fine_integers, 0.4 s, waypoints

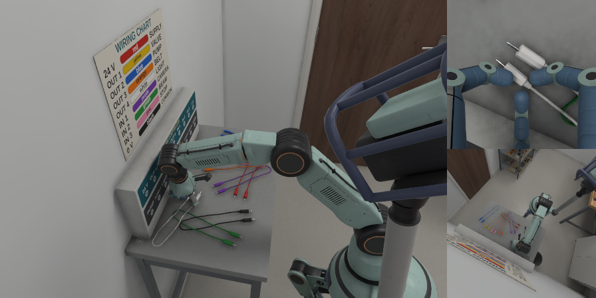R 576 90 7, 2 -27 -96, -4 96 -27, 22, tips 0 -19 132, 16 9 132, -17 9 133. Base. Camera 131 664 829, 35 -68 -64, -89 -45 -2
57583,8977,651,-730,30981,-4277,2191,0,-1896,13173,1627,946,13232,-1655,950,13251,0,0,0

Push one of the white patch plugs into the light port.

57634,9018,-412,-748,30989,-4264,1030,0,-1496,13273,947,524,13213,-1011,522,13263,-33,-41,1
